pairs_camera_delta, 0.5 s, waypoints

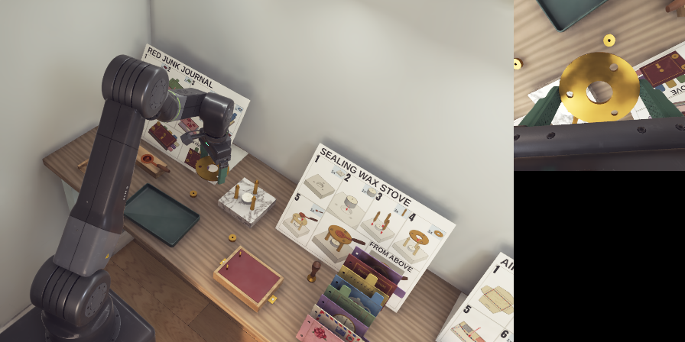R -131 -11 1462, -13 67 73, -51 -68 53, 100. Base. Camera 1218, 12 -67 -73

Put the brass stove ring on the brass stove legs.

position x=+108 y=+39 z=+7 rotation rx=-1.2 ry=+4.9 rz=+5.3 grip=-9 | base forward=+0 left=+0 turn_left=+0.0
